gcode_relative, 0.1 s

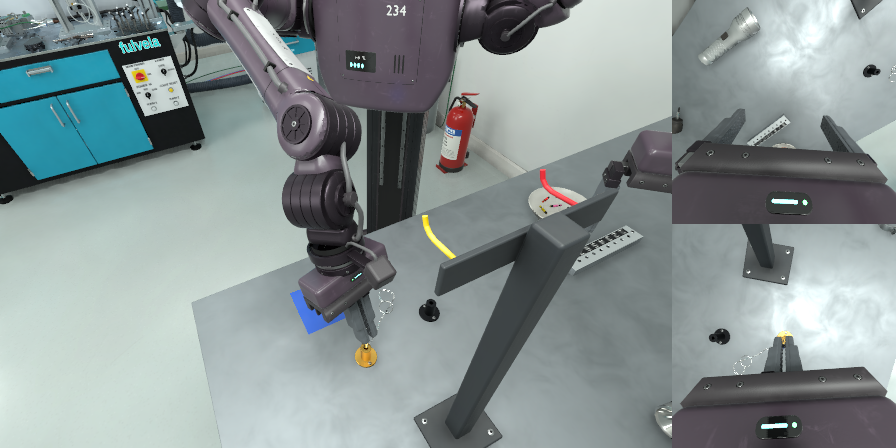R 615 119 79, 17 30 -94, 87 -49 0, 4. L 440 429 196, 0 0 -100, 0 -100 0, 110. Camera 863 196 540, -66 -28 -70, -34 94 -6

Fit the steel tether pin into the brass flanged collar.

T1 G91 G1 X0.1 Y0.2 Z-1.8 A0.0 B0.0 C0.0 S0.0
